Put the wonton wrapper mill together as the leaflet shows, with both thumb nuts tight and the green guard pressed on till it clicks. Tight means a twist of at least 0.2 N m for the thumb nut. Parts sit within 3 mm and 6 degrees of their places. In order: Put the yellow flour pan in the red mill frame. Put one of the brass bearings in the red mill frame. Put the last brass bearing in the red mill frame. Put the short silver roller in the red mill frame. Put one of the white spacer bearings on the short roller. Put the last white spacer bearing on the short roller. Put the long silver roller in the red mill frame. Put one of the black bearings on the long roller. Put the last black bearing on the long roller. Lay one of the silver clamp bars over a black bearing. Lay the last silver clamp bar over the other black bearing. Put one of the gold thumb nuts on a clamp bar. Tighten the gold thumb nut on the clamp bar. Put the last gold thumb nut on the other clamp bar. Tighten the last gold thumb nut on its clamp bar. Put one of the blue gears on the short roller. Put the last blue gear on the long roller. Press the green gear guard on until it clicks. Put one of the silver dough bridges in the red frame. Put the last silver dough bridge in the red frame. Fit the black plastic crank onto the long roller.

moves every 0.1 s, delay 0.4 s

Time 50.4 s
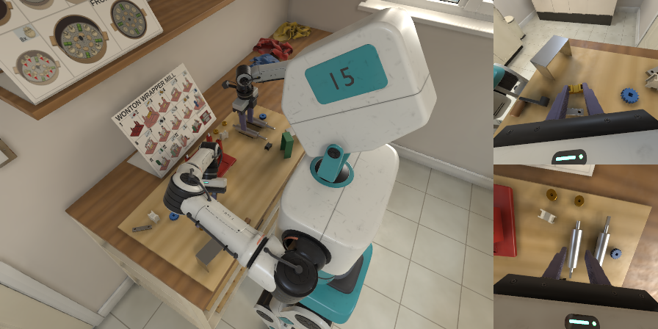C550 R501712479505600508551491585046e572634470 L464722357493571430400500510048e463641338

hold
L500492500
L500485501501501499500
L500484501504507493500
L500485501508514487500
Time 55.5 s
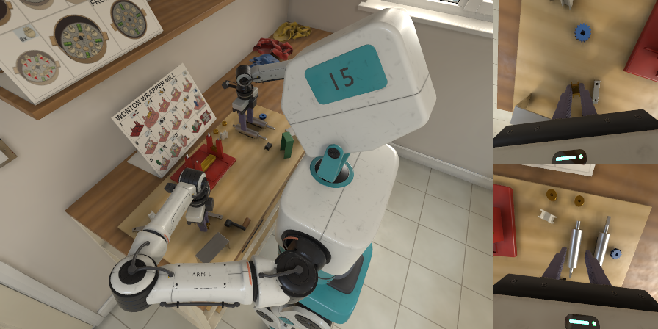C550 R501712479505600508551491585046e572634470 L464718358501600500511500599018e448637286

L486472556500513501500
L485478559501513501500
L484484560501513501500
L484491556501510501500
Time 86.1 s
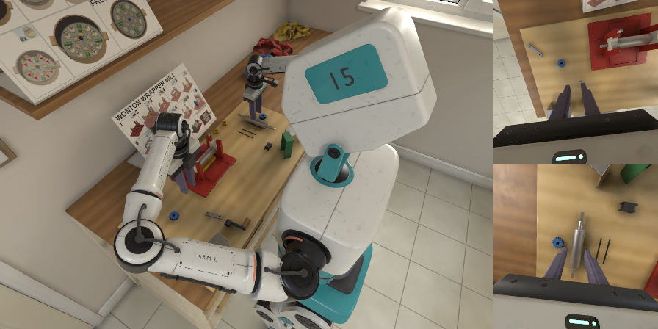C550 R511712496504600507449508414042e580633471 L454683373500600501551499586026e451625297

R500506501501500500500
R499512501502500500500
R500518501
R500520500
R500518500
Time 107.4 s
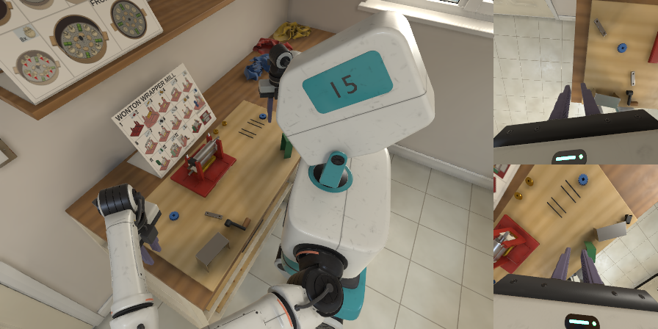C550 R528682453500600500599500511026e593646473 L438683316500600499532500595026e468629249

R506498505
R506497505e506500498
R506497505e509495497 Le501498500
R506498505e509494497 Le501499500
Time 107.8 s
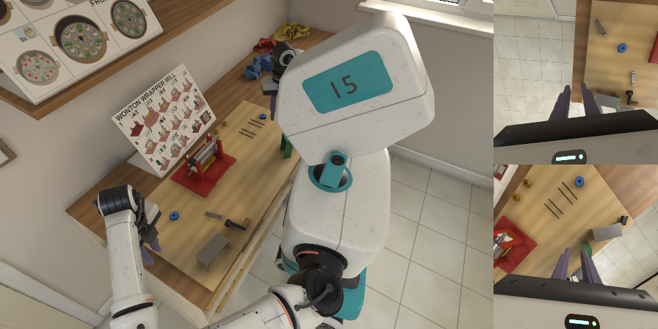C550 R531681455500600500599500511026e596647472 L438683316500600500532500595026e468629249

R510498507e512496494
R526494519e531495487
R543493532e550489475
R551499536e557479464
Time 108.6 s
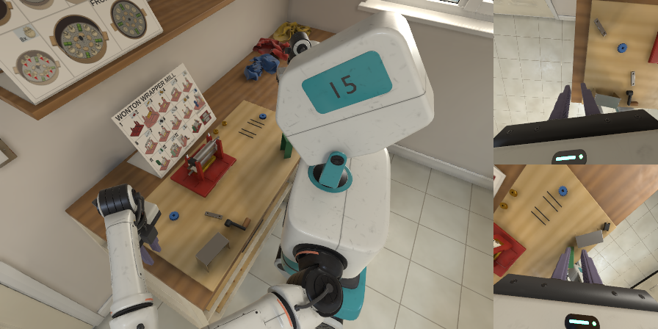C550 R550679469500600500599500511026e618640461 L438683316500600500532500595026e468629249

R525552519
R515552512
R507545506
R502533502
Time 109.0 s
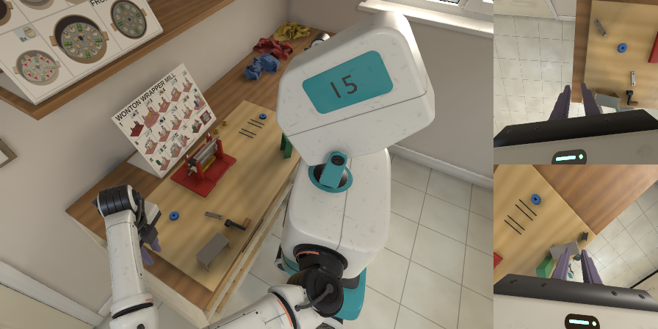C550 R568692483500600499599500511026e633630445 L438683316500600500532500595026e468629249

R500522500
R500513499
R500506500
R500503500
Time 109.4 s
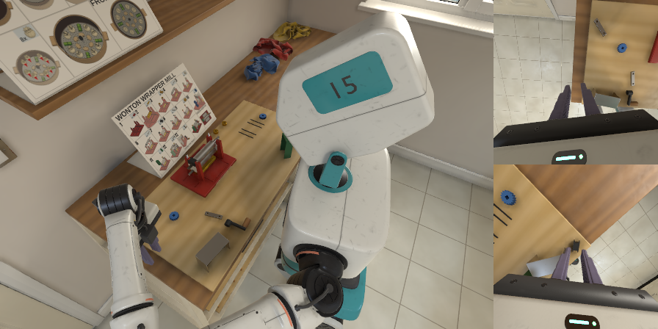C550 R573711487500600500599500511026e634631444 L438683316500600500532500595026e468629249

hold
hold
hold
hold
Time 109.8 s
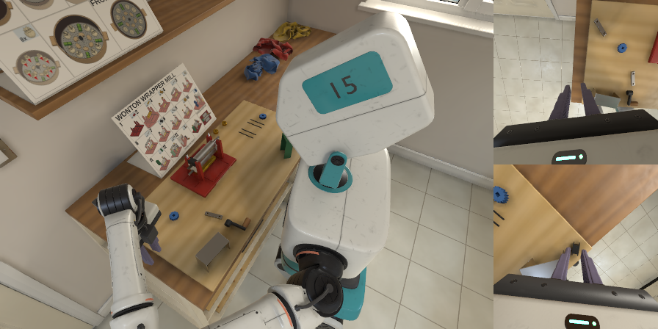C550 R573715486500600500599500511026e633632444 L438683316500600499532500595026e468629249

R500505500
R500510500
R500512500
R499511501e501506502
R500508500e500505502
R500505500
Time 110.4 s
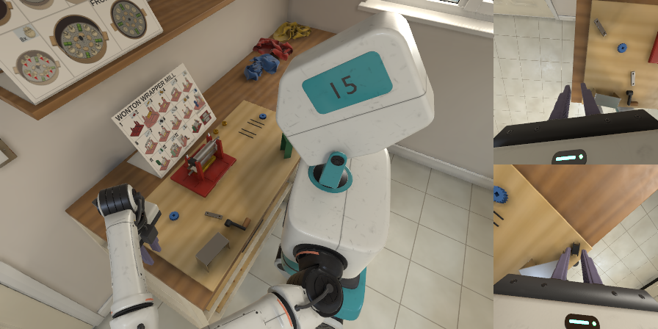C550 R573717486500600500599500511026e633632445 L438683316500600499532500595026e468629249

hold
hold
R500500500500500500483
hold
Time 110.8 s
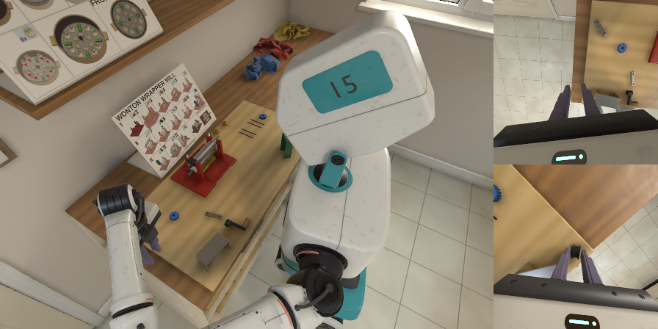C550 R573721486500600500599500511026e633633446 L438683316500600500532501595026e468629249

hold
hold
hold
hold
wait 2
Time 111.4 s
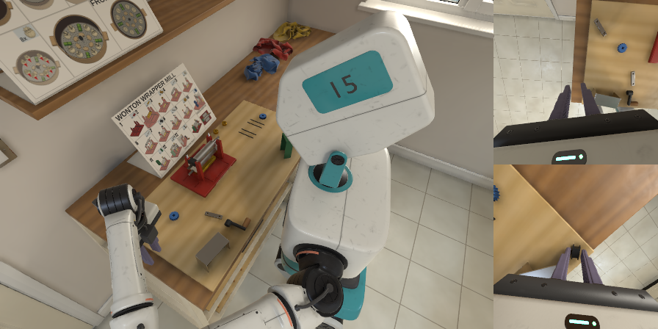C550 R573721486500600500599500511018e633633446 L438683316500600499532501595026e468629249

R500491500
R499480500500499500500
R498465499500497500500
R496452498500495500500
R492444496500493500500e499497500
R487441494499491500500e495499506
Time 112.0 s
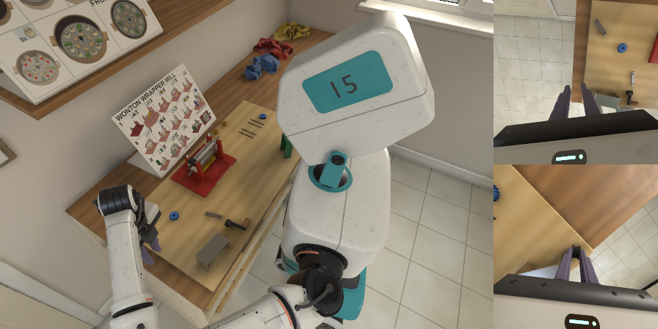C550 R573718487500600500599500512018e633633445 L438683316500600499532501595026e468629249

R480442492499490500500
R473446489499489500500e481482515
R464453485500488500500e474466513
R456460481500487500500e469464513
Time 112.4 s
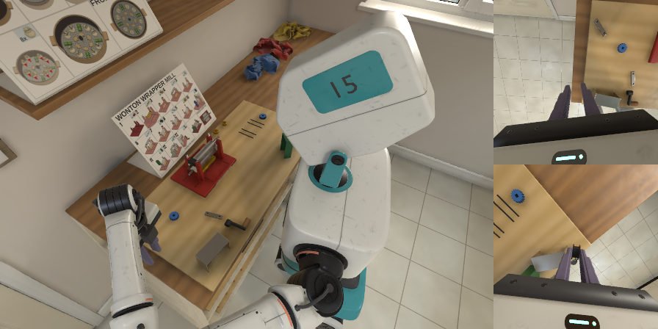C550 R570696485500600501598500520018e633631444 L438683316500600499532501595026e468629249

R449470478499487500500e464469515
R445479477499487501500e460479520
R443487477499487501500e458487522
R443494477499487502500e456485516
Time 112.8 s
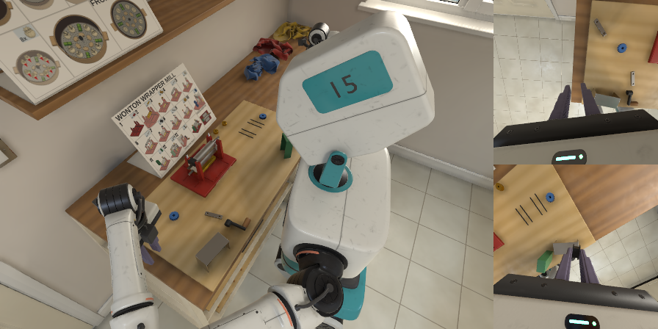C550 R559675481500600501594500535018e626623449 L438683316500600499532501595026e468629249

R442501476499487502500e454480508
R442505475500487502500e451476502
R441510475500487502500e448480501
R441514476499488502500e446485499
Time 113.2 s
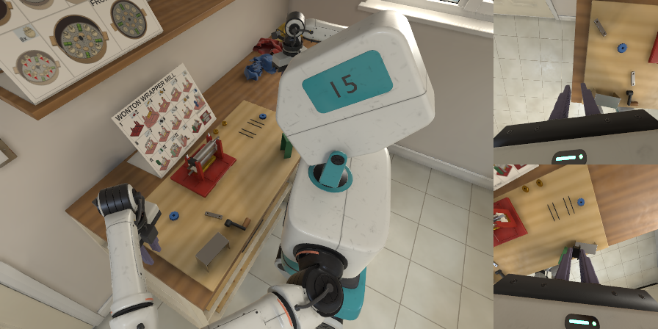C550 R533665470501600501584499555018e603610458 L438683316500600499532501595026e468629249

R442517477499488502500
R443520477499489502500e445496495
R444523477499490502500e445511502
R446526478500490502500e446522505
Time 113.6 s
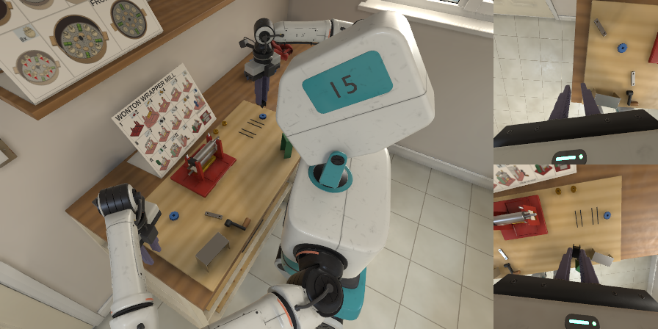C550 R508667459501600501571498570018e579600458 L438683316500600499532501595026e468629249

R452527481500492502500e452523502
R460526484499494501500e460517496
R473521489e473510495
R485516494500498502500e486506497
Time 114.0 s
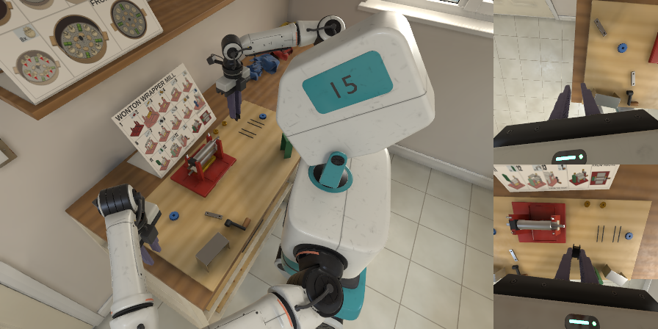C550 R483676448501600500558499581018e554602457 L438683316500600499532501595026e468629249

R493512499e495505500
R498509500
R499506500
R500504500
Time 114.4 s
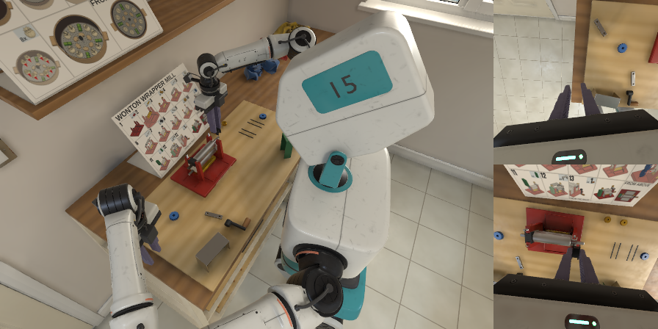C550 R468687442501600500552500585018e541608455 L438683316500600499532501595026e468629249

R500503501
hold
hold
hold
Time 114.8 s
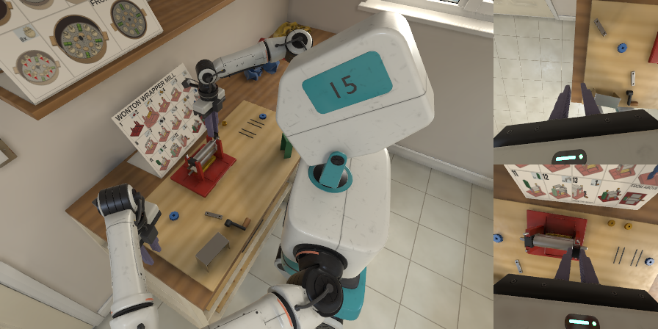C550 R467690442499600500551501586018e540609456 L438683316500600499532500595026e468629249

hold
R500502500500500499500
R499505501
R499507501
R500507500
R500507500
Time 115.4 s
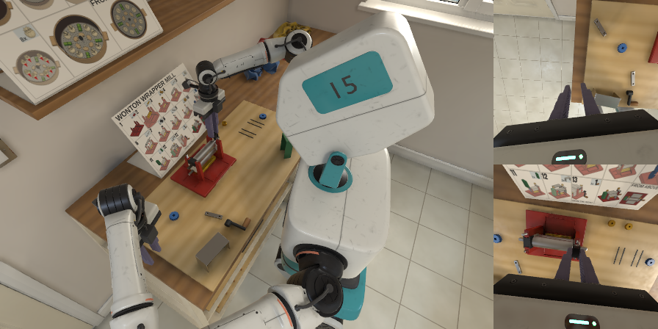C550 R467691442499600500551500586018e540609456 L438683316500600499532501595026e468629249

R500508500
R500508500
R500507500
R500505500
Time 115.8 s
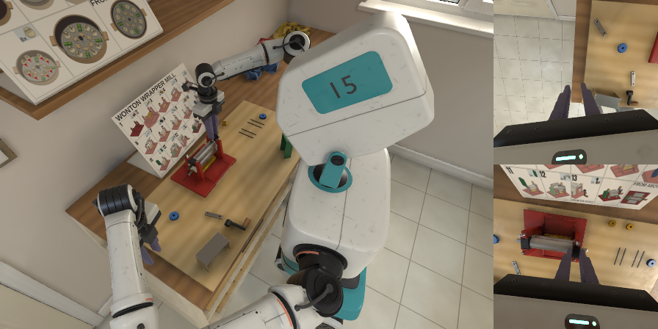C550 R467694442500600500551500586018e539610456 L438683316500600499532501595026e468629249

R500503500
hold
hold
R500501500501500500514
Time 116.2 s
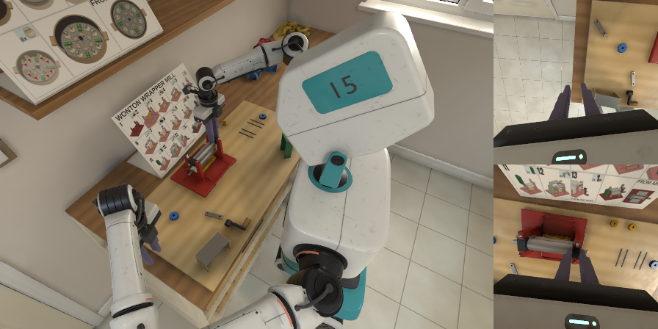C550 R467697442500600500551500586018e538611456 L438683316500600499532501595026e468629249

R500501500501500500508
hold
hold
hold
hold
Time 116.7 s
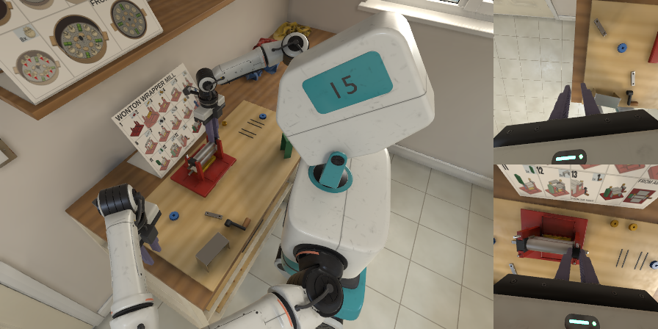C550 R467697442500600501551500586018e538611456 L438683316500600499532501595026e468629249

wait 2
R500492500 L492501502500498500500
R501482500 L483504504500494500500
R507469501 L470516508500485500500
R515460502499500500500 L459528511500477500500
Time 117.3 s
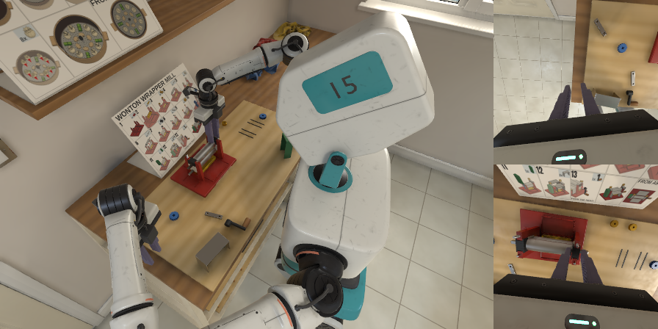C550 R467697442500600501551499586026e538611456 L438683316500600499532501595026e468629249

R524468502 L456538511500471501500
R529483503 L458543510500467501500
R523498503 L465544508501471501500
R513507502 L475541506501478502500
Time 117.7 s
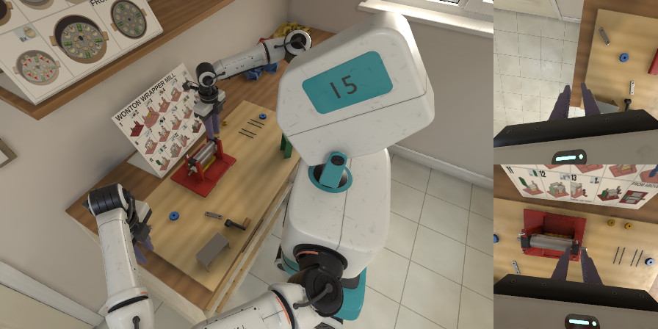C550 R469687442500600501551500586026e544606456 L428688319501600499516500599026e464632257

R506509500 L485531504500485502500
R502506500 L493521502500491501500
L498513501
R500501500 L499507500500498501500
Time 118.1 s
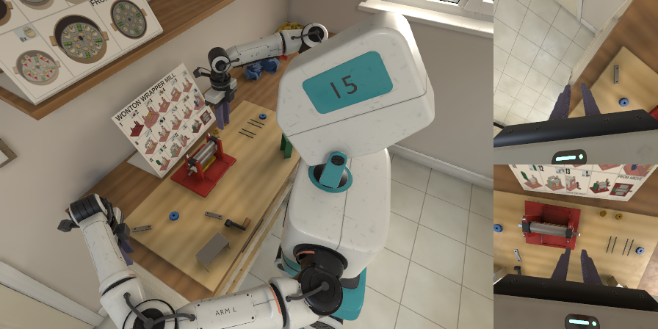C550 R480681443499600500551500586026e553606459 L411706323501600500472500596026e459640267

hold
L500501500
hold
hold
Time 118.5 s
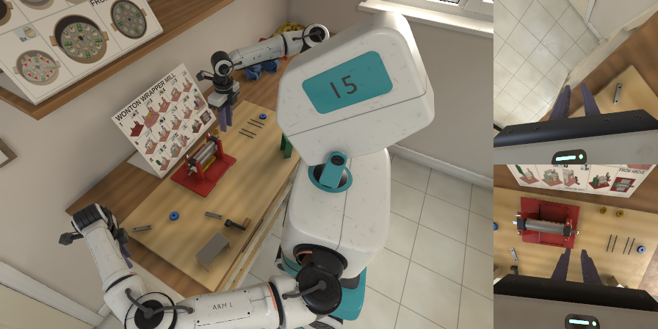C550 R480684444500600500551500586026e553606460 L408715324500600500461500592026e459643269

hold
B500500495
B500500481
L500500501 B500500463
R501500502500501500500 B500500450
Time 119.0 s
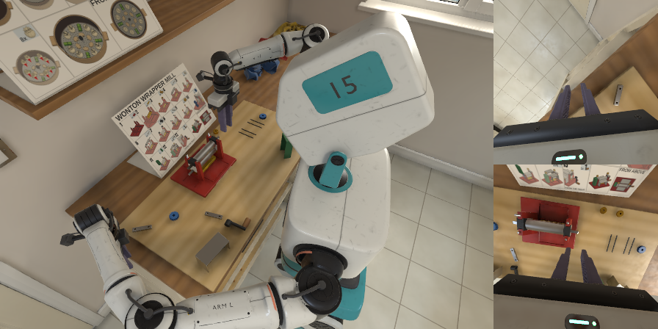C550 R480684443500600500551500586026e553606460 L408715324500600500460500592026e459643268

B500500446
R501500500 L500500501 B500500451
L500500500 B500500465
B500500483
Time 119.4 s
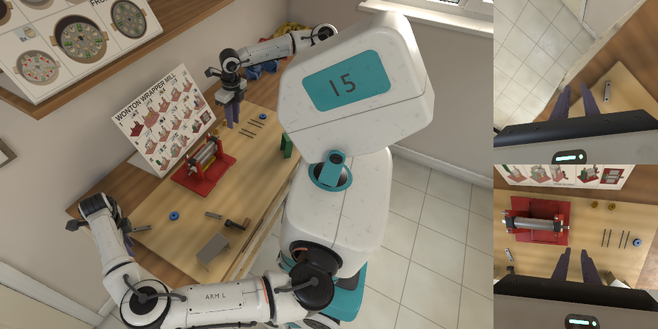C550 R492684452500600500560500580026e566606460 L407716340500600500470500595026e452643280

R498500499 L499500497
hold
hold
hold
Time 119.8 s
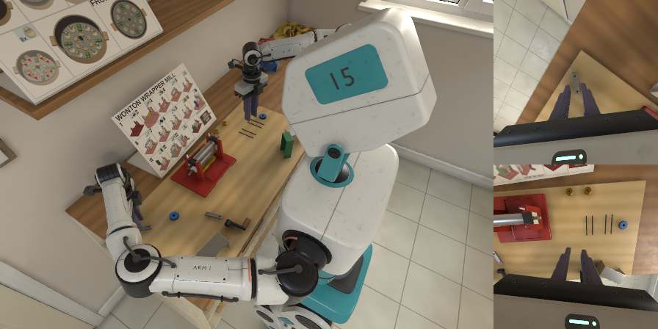C550 R505684459500600500569500573026e580606460 L409715358500600499481500598026e447643293

L500503500
L500507500
L500506500
L500503501
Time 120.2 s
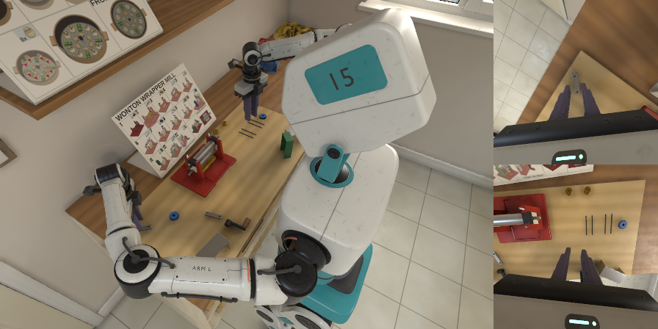C550 R505684459500600500569500573026e579606460 L409715357500600500480500598026e447643292

L500502501
hold
hold
hold
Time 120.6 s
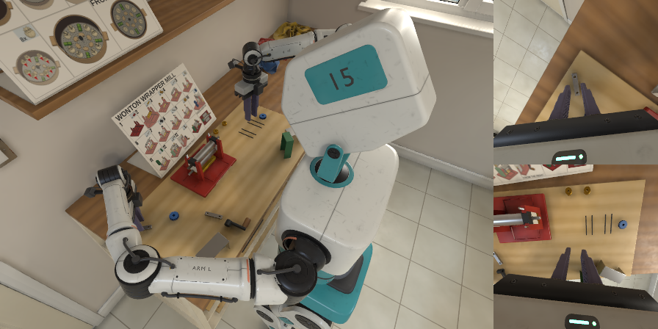C550 R505684459500600500569500573026e579606460 L409718357500600500480500598026e447644292

hold
L499503499500500500503
L499507499
L499511499500500499500
L499512500
L499510501
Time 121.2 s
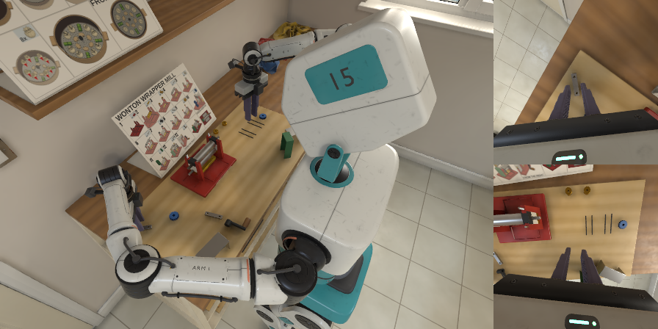C550 R505684459500600500569500573026e579606460 L409718357500600500480500598026e447644292

L500507500
L501505500
L500503500
hold
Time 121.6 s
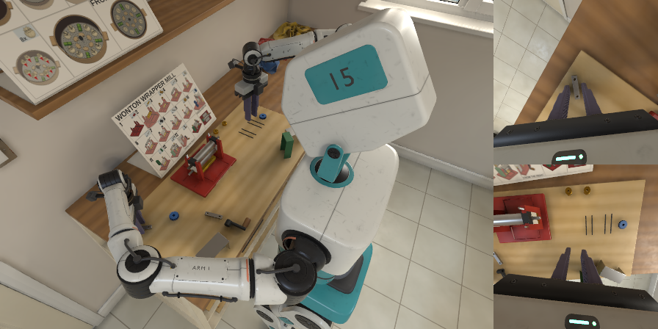C550 R505684459500600500569500573026e579606460 L408723357501600500480500598029e447646293

hold
L500500500500500500478
hold
hold
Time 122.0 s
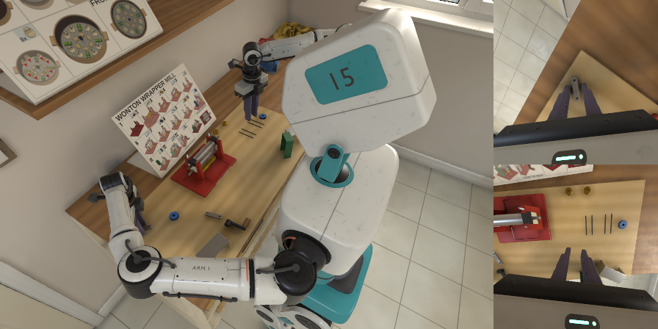C550 R505684459500600500569500573026e579606460 L408725357501600500480500598029e447647293

hold
hold
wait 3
L501492500
L503483502500502500500
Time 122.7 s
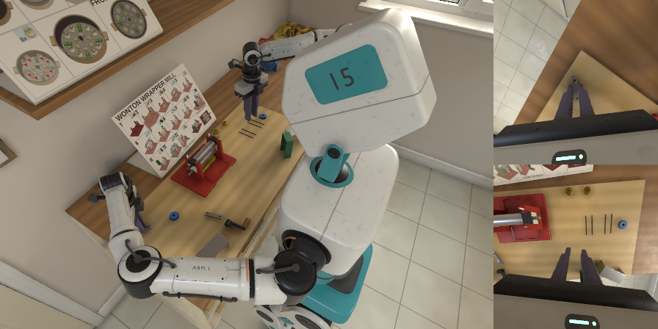C550 R505684459500600500569500573026e579606460 L408725357501600500480500598013e447647293

L512475513500506500500
L523470525500510500500
L532471534500515500500
L535473540500519500500
L535475543500521500500
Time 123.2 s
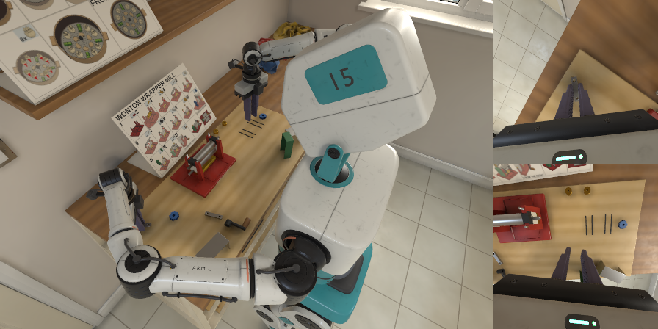C550 R504684459500600500569500573026e579606460 L410718359500600500485500599013e447645294

L535476544500522500500
L534475545500522500500
L532474545501521500500
L531475546501518500500
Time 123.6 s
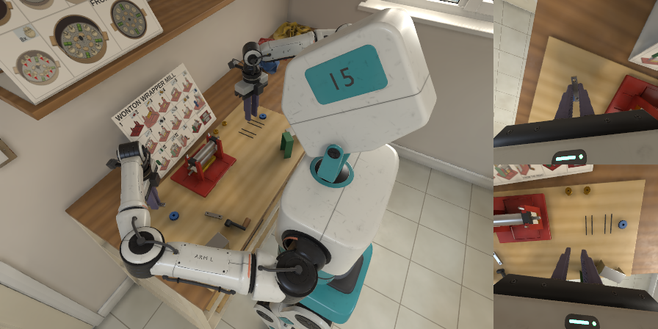C550 R505684459500600500569500573026e579606460 L425706376500600500512500599013e448639305

L529475545500515500500
L525478541500510500500
L520483535501505501500
L513492524
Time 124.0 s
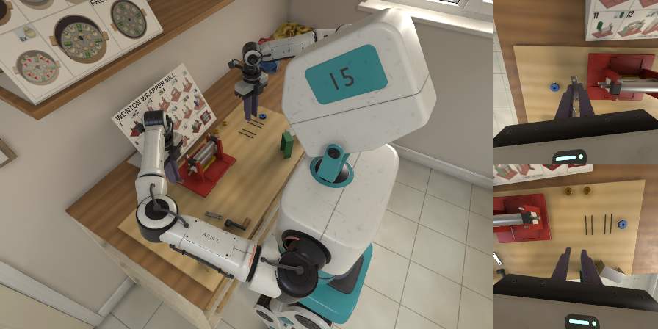C550 R505684459500600500569500573026e579606460 L438696394500600500540500592013e453635318

L507501513
L502506506
L500506502
L500505500
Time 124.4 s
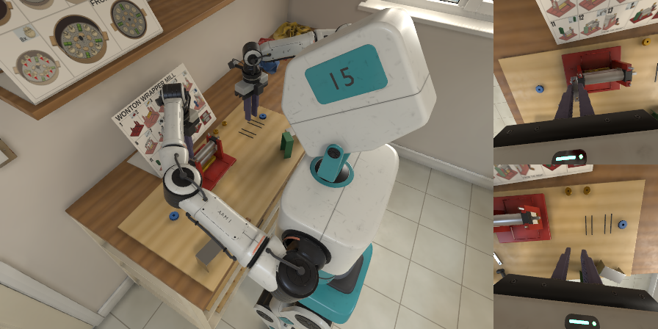C550 R505684459500600500569500573026e579606460 L449687411500600500552500586013e465631339

L500504499
hold
L499501500
hold
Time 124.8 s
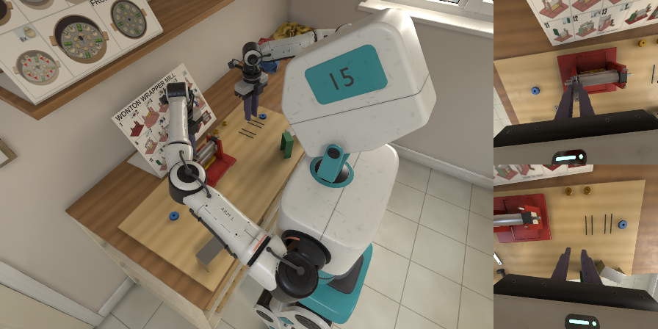C550 R505684459500600500569500573026e579606460 L450690413500600501551500586013e466632340

hold
hold
L499501501499500500500
L499503502
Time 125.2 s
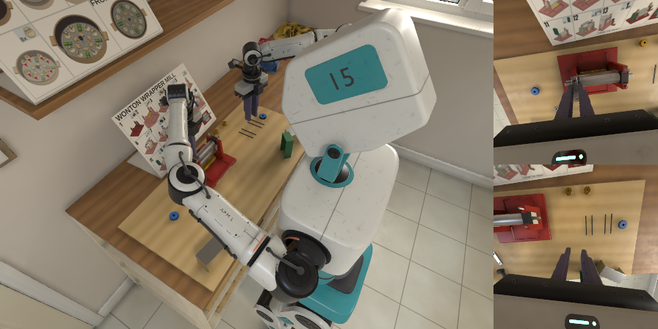C550 R505684459500600500569500573026e579606460 L450690413500600501551500586013e465633339

L499506501
L499506500
L500506500500500499500
L500507500
L500507500
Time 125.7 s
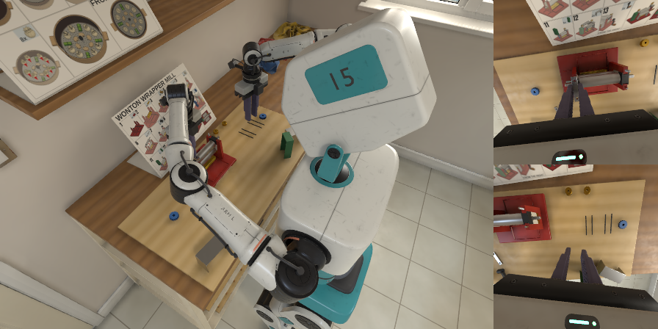C550 R505684459500600500569500573026e579606460 L449691413500600500551500586013e466633341

L500506500
L500505500
L500503500
L500501500
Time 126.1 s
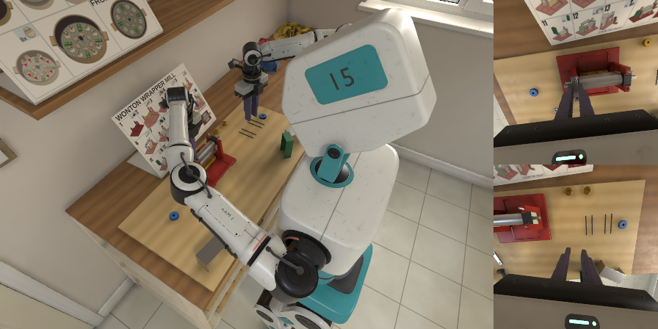C550 R505684459500600500569500573026e579606460 L449694413501600500552500586013e466635341

hold
hold
L500501500500500500515
L500501500500500500509
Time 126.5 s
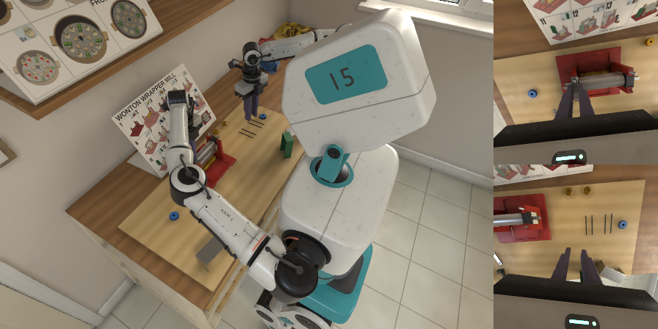C550 R505684459500600500569500573026e579606460 L449696413500600500551500586013e466636341

hold
hold
hold
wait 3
L500492500
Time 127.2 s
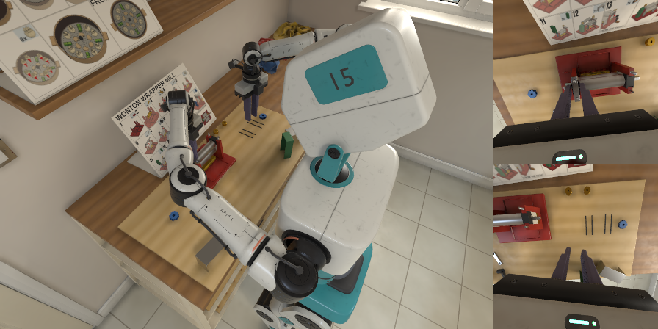C550 R505684459500600500569500573026e579606460 L449696413500600500552500586022e466636341

L501484497500499500500
L503478484500495500500
L505478468500490500507e479481464
L507487454500485500500
L510498447500481500500
L511508444500479500500
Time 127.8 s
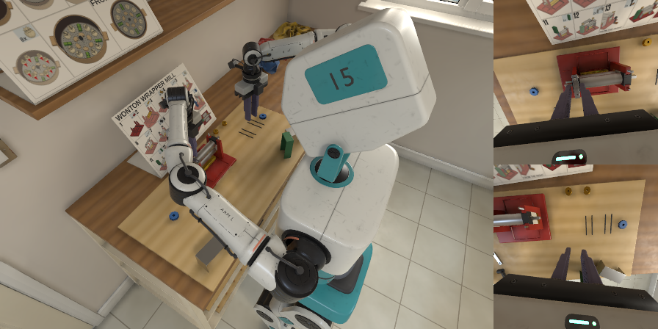C550 R505684459500600500569500573026e579606460 L450690410500600500549500587022e464633337

L511515443499478499500
L510521446499478499500
L509526450499479499500
L508529460499483499500
